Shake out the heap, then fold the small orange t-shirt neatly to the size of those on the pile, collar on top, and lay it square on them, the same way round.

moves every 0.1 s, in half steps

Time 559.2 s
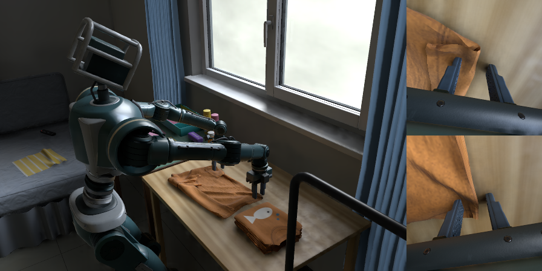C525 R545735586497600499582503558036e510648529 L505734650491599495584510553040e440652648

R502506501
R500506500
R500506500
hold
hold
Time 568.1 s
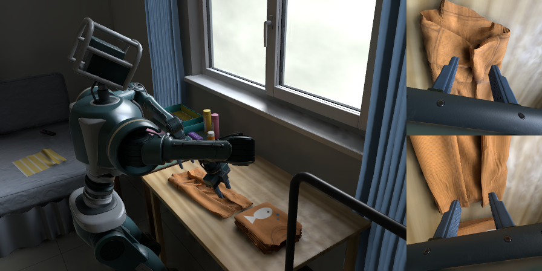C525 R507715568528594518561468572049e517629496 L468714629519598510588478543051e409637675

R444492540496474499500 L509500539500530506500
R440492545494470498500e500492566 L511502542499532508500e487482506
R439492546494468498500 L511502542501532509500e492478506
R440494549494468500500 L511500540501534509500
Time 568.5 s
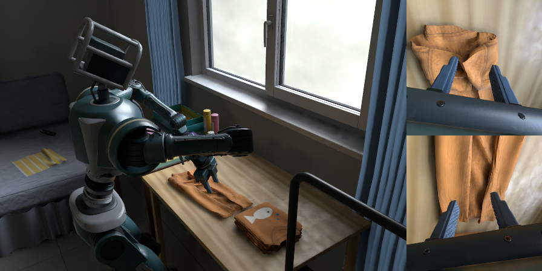C525 R495713577525595521544470584050e517628509 L470714638515599506596484522050e406633676

R440496549494468500500 L508500537501534509500
R443496548494470500500 L508500532499534508500
R445496548494470498500 L508500531499534508500
R446498551494468498500 L507500528499534508500
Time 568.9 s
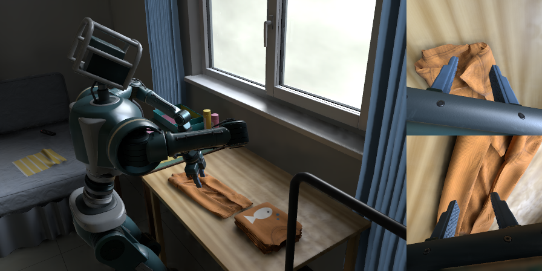C525 R482713587521595521524474593050e515628524 L472714645510599502599490497050e405632676

R450500552494468498500 L507500524501534509500
R452502551492468497500 L506500519501534509500
R452502551492468497500e472496567 L507500515501534509500
R452502553495470496500e467496565 L506500513499534508500
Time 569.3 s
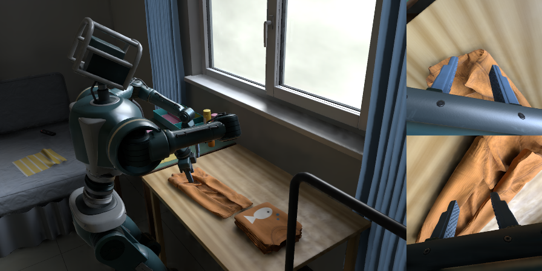C525 R472713598518596521501479598050e510628538 L473714649503600500596497473050e408631676

R454504554495470496500 L505500510499534508500
R453506555495468496500 L506502506498534506500
R455508554495468496500 L506504502496534505500
R457510555495468496500 L504508499496534505500
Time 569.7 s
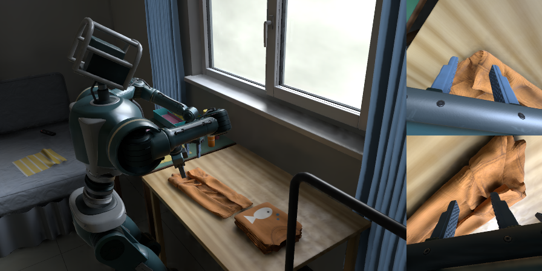C525 R462714610516596521478483596050e502628551 L474714650498600498587500450050e410632675

R458510553494470498500 L504510499496534505500
R460512554494470498500 L504514501496534505500
R462512552495470496500 L502514501496532505500e513502494
R469512546495474496500 L502512501496528505500e513504494
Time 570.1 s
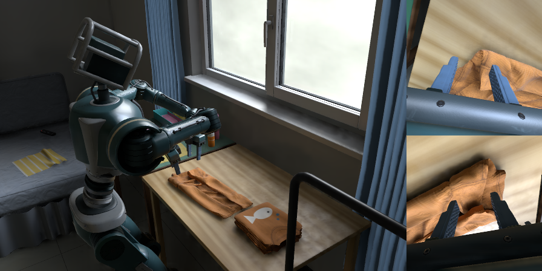C525 R454717621514597520457487589050e493631560 L475717651494600496572502431050e413633674

R473510539497478497500e470524525 L502510501497524503500e513504494
R480510531498484499500e481532512 L501510498497518503500
R487506525498488499500e484526509 L500506500497512501500
R493502514 L500504500499508502500
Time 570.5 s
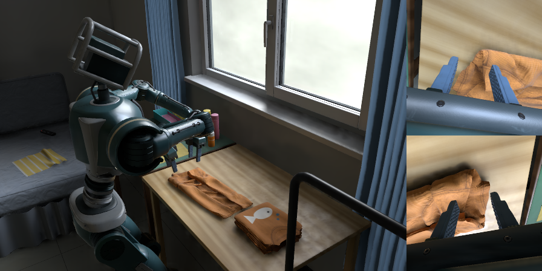C525 R450718628512597520446490583050e488636564 L475719651491599495561501421050e415634673

hold
L500500500500500500500
hold
R500500500500498500500
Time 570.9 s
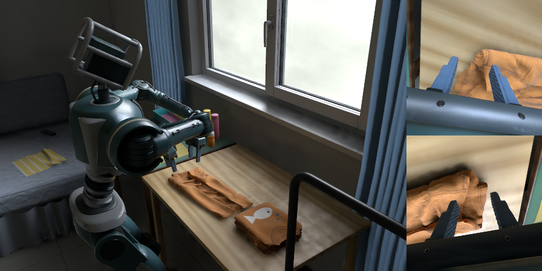C525 R449718629512597519445490583050e487636565 L475719651491599495560502420050e415634672

hold
R498508499498500499500e498512499 L501506496498502499500
R494520500494502498500e489534502 L503518491497504497500
R492528499490500499500e481546506 L505526487495506496500
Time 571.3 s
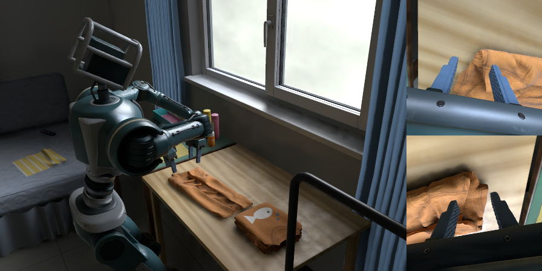C525 R448720628513598518445492583050e486640565 L476720650491599494559500419050e415635672

R492528499490500499500e478540507 L503528486493508495500
R492526499490500499500e478532507 L504526489493508495500
R492524499490500499500e479528505 L503524492493506495500
R496524499492500499500e485524501 L501522496495506496500
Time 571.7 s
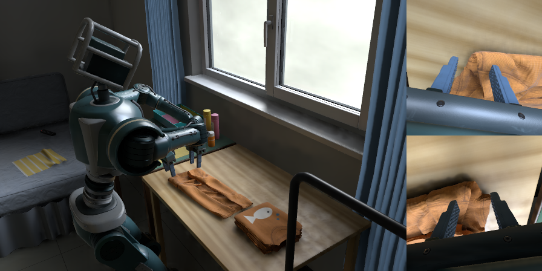C525 R447726628514599510444499583050e482647566 L476726647494599489555494417050e415639672

R498522499e491524497 L499520497
R503520499e496526492 L500520500
R503518499e496524494 L500518500
R500518500e496520494 L500518500
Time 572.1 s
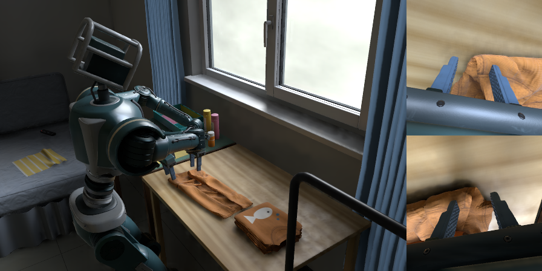C525 R447730628514599508444501583050e480652565 L476730647495599488553493416050e416641671

R499516502 L500516500
R500512500 L500512500
hold
hold
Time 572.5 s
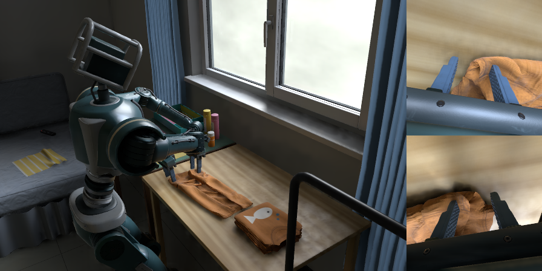C525 R447733628514599508444501583050e479654565 L476733647495599489553493416050e416642671

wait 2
R500502500 L500502500
R500504500 L500506500
R500506500
R501506503 L501506498
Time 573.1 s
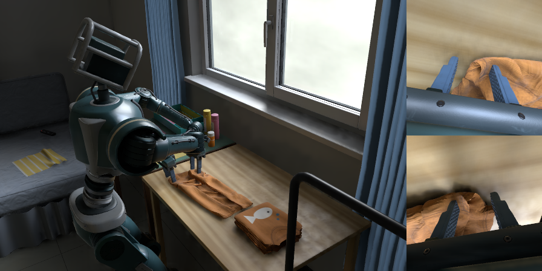C525 R447733628514599508444501583050e479654565 L476733647495599489553493416050e416643671

R501506503 L501506498
R500504500
R500504500 L498504499
hold
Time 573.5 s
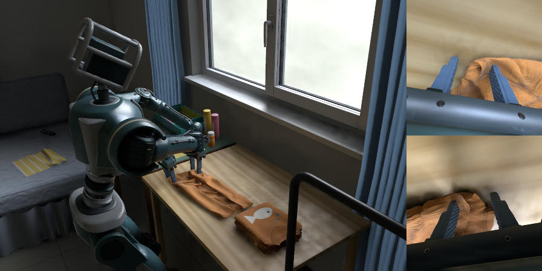C525 R447734628514599508444501583050e479655565 L476734647495599489553493416050e416643670

R500504500
L498506499
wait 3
R503504499499502502460 L501506498499500502460
R505504493499502502460 L503506492499500502460
R507504487500500500460 L507504487500500500460
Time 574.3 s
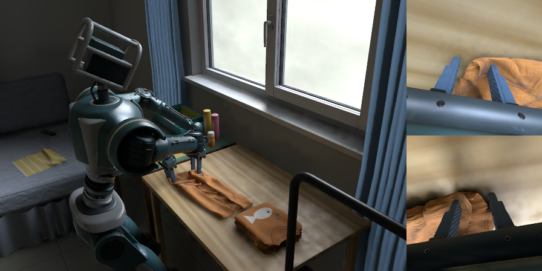C525 R447734628514599508445501584038e479655565 L477734646495599488553492416040e417643670

R507504487502500501490 L504506489502500501460
R506504489502500501490 L503506491
R508504488500500500490 L503506491
R508506490500500500490 L503506492
